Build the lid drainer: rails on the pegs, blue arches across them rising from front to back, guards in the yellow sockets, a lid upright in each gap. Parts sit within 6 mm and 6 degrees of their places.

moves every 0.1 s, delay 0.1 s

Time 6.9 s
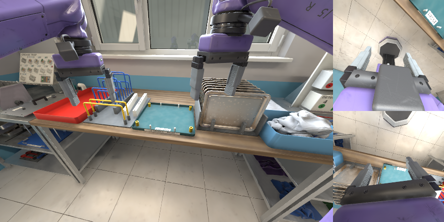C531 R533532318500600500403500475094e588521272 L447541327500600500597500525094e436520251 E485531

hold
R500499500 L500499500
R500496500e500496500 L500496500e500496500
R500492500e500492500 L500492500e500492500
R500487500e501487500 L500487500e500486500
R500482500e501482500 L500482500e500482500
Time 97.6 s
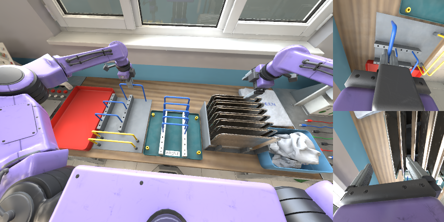C558 R605609349503595531490531405094e625541253 L451627367500600500491500400008e402556300 E505558

L532499432
L530499431
L529500430e488489486
L529500430e492490489
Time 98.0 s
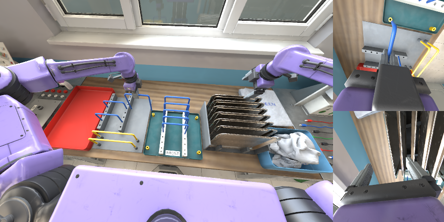C558 R605609350503595531490531405094e625541253 L462627346500600501491501400008e397552296 E505558

L529500430e495491492
L529500430e500489495
L530500431e507488499
L536500436e517485506
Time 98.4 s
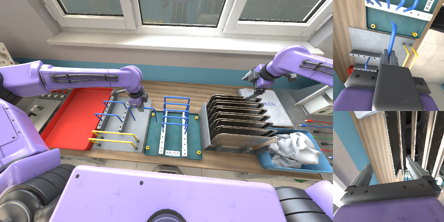C558 R605609350503595531490531405094e625541253 L471627324500600501491501400008e397548294 E505558

L544500443e530483514
L555500458e547482522
L564500472e560483526
L570500483e569488527
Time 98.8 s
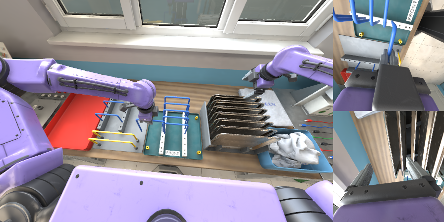C558 R605609350503595531490531405094e625541253 L487627309499600500491500400008e409542299 E505558

L572500490e571492523
L566501492e564498518
L556503494e554502513
L538510496e537508510
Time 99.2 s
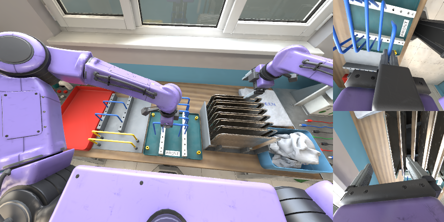C558 R605609349503595531490531405094e625541253 L507628306499600500491500400008e430541306 E505558

L523517498
L510519500
L504516501
L501511501
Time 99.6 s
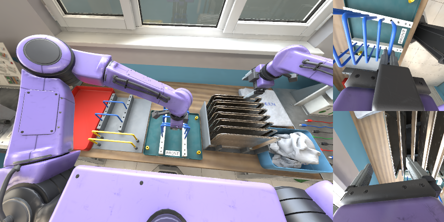C558 R605609349503595531490531405094e625541253 L513634305500600500491500400008e437544308 E505558

L500508500
L500506500
L500504500
hold
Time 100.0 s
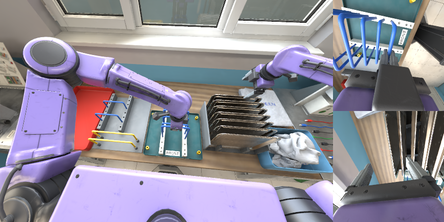C558 R605609350503595531490531405094e625541253 L513636305500600500491500400008e437545308 E505558

hold
hold
L499502500
L499504500
L499506500501500500500
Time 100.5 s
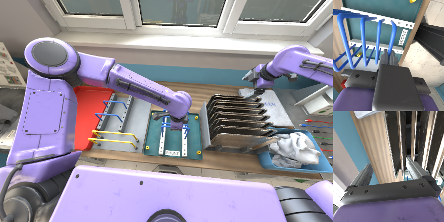C558 R605609349503595531490531405094e625541253 L513636305500600500491500400008e437545309 E505558

L500507500
L500508499
L500509499
hold
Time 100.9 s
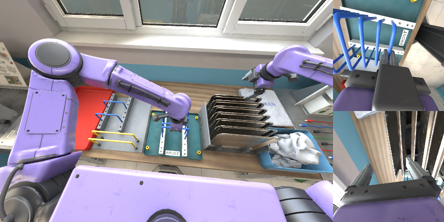C558 R605609349503595531490531405094e625541253 L513639305500600501491501400008e438546309 E505558

hold
hold
hold
L500509500e501508503
L500517500
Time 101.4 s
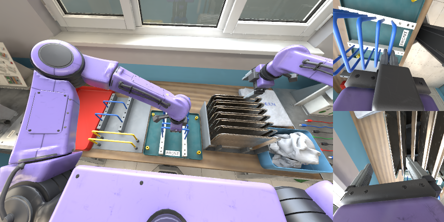C558 R605609349503595531490531405094e625541253 L513640305500600501491501400008e438546309 E505558

L500523500
L500523500
L500518500
L499512500500500500514
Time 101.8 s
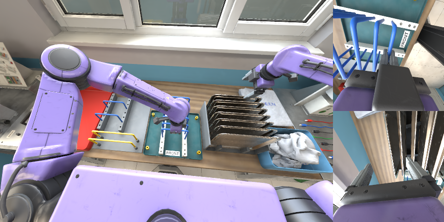C558 R605609349503595531490531405094e625541253 L513646305500600501491501400008e440550311 E505558

L499506500
hold
hold
L500498500
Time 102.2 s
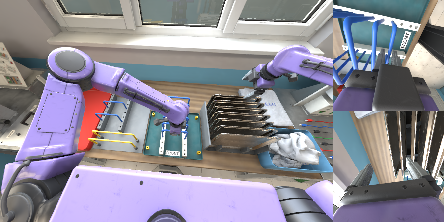C558 R605609350503595531490531405094e625541253 L513649305500600501491501400022e441551311 E505558

L499488500
L496475500e488489496
L485464501
L470460502
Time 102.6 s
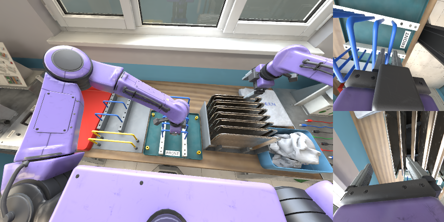C558 R605609349503595531490531405094e625541253 L512644305500600501491501400022e437548310 E505558

L453463504
L439470506e433486478
L431478510e426496474
L428484515e424504469
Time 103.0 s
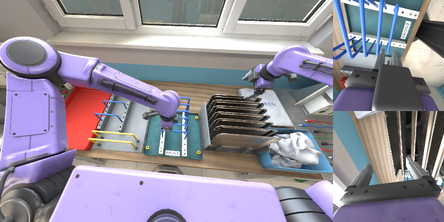C558 R605609350503595531490531405094e625541253 L498633307501600501491501400022e418543304 E505558

L427490520e427510465
L428494524e433516463
L429497528e439521461
L429499530e447524461
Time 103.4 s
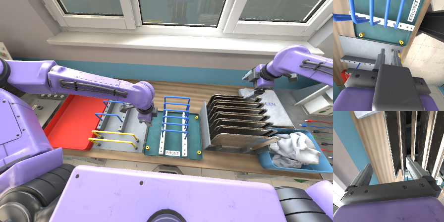C558 R605609349503595531490531405094e625541253 L475630313501600501491501400022e396547292 E505558

L429501532e453524460
L428501532499500501508e459527461
L428501531
L427501529
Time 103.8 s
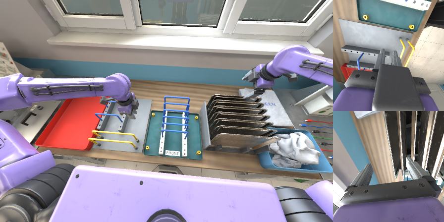C558 R605609349503595531490531405094e625541253 L453629324501600500491500400030e382556280 E505558

L426501524
L425502520
L426503514
L429506510
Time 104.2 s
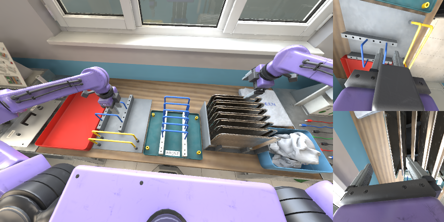C558 R605609349503595531490531405094e625541253 L430629331501600500491500400030e374564268 E505558

L441513506
L455522504
L473528502
L485529501
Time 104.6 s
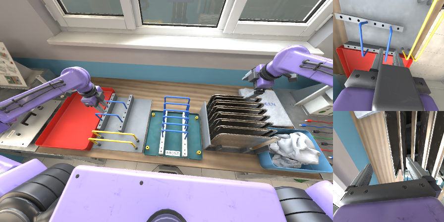C558 R605609350503595531490531405094e625541253 L412635334501600500491500400030e371570261 E505558

L493522500
hold
hold
hold
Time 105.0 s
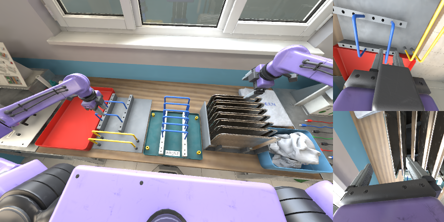C558 R605609349503595531490531405094e625541253 L410640334500600500491500400030e371571261 E505558

hold
L500511500
L500522500
L500531500
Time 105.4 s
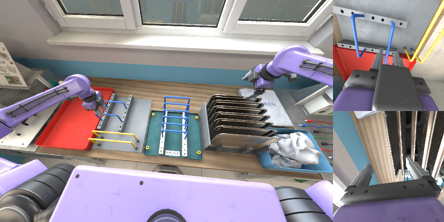C558 R605609350503595531490531405094e625541253 L410643334500600500491500400030e371571261 E505558

L500531500500499500490
L500524500
L500514500
L500506500
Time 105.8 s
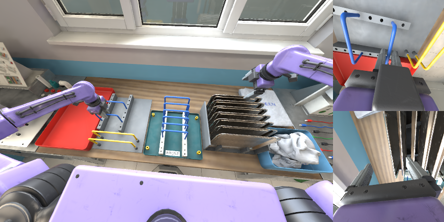C558 R605609349503595531490531405094e625541253 L410651334500600500491500400020e372570264 E505558

hold
hold
L500500500500500500480
hold
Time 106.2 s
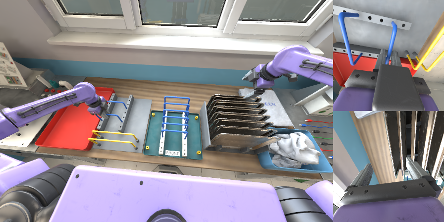C558 R605609349503595531490531405094e625541253 L410652334500600500492500400015e372570264 E505558

hold
hold
L500498499
L500488499
L500476500
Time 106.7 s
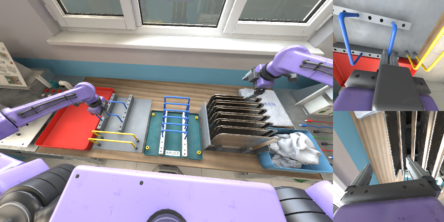C558 R605609349503595531490531405094e625541253 L410651333500600500491500400008e372570263 E505558

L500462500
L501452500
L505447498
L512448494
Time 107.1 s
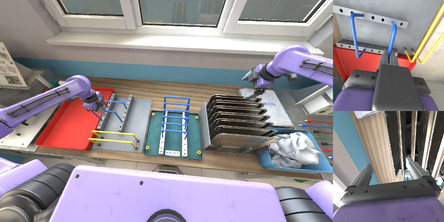C558 R605609349503595531490531405094e625541253 L410638333500600500492500400008e371570260 E505558

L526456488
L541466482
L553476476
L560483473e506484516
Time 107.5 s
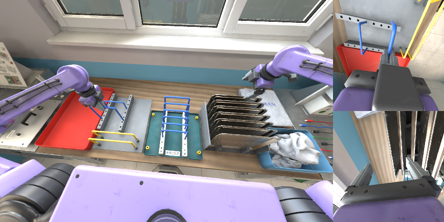C558 R605609349503595531490531405094e625541253 L421625329500600500491500400000e371568261 E505558

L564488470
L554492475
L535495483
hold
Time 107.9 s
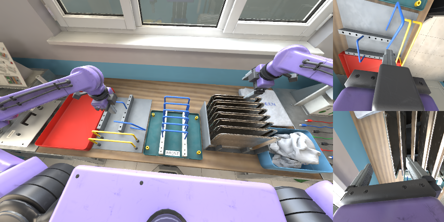C558 R605609349503595531490531405094e625541253 L438622321499600500491500400000e374562267 E505558

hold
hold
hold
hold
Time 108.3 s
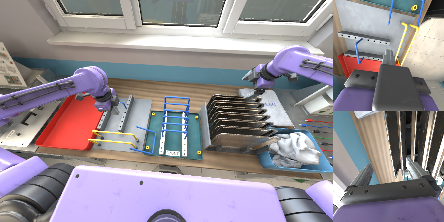C558 R605609349503595531490531405094e625541253 L439622320500600500491500400000e374561268 E505558

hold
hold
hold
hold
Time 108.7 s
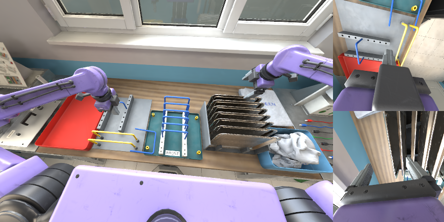C558 R605609349503595531490531405094e625541253 L439622320500600500491500400000e374561268 E505558

hold
L507507499500500502530
L515516499500500504500
L525528499501500507500
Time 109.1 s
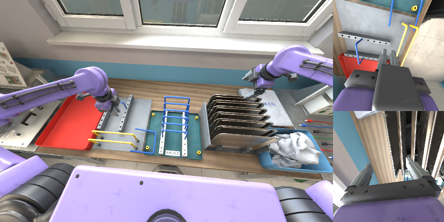C558 R605609350503595531490531405094e625541253 L441624320499600500491500400030e375560270 E505558

L533537500501499509500
L539544499501499511500
L543548499501499511500e554485563
L544549499502499511500e563494563
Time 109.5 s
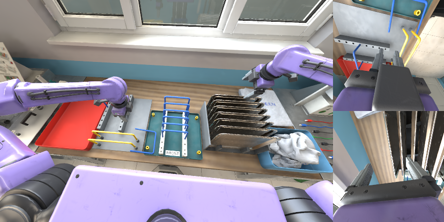C558 R605609349503595531490531405094e625541253 L452636320487599500493499400030e388552287 E505558

L543548498502500511500e566502558
L536545498502500511500e564508549
L527541498501500509500
L518537499501500506500
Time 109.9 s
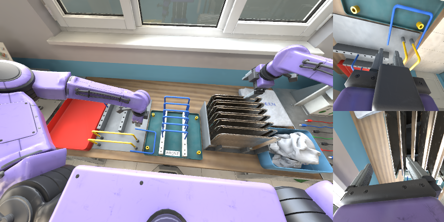C558 R605609349503595531490531405094e625541253 L464651320474597502493500400030e408554303 E505558

L510535499
L503534500
L498533500e506521507
L496530501e502521505
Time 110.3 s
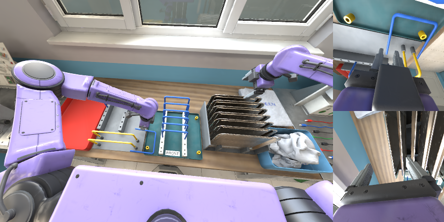C558 R605609349503595531490531405094e625541253 L466662320472596502493500400030e415559308 E505558

L494527500
L495518500
L497510500
hold
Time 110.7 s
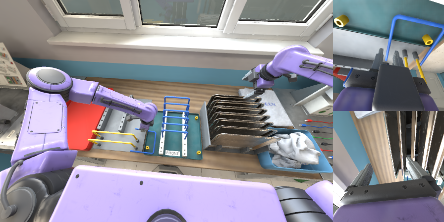C558 R605609349503595531490531405094e625541253 L464669320472596502493500400030e415564309 E505558

hold
hold
R491499496498503502460 L497510500
R481497492496506503460 L494520500500500501500
R469496487494510505460 L491528500
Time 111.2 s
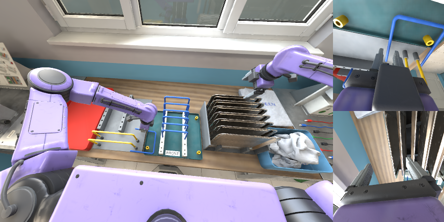C558 R604609349503595530489530405073e624540253 L464671320472596502493500400030e415566309 E505558

R461495484493513507472 L491528500501500501490e504517503
R457495482492515508500e487484506 L493521500e501515501
R456494482492515509500 L496513500500500501479
R456494481492515509500 L499506500500500500500
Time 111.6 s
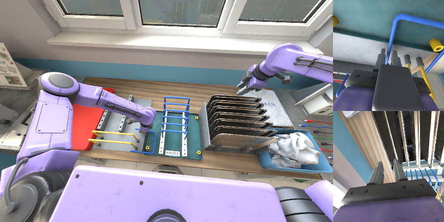C558 R592608344500597523474522406030e620535255 L462679320471596503493501400008e416570310 E505558

R456493482492515509500
R455494482491515508500
R454494483491515508500
R454494483491515509500
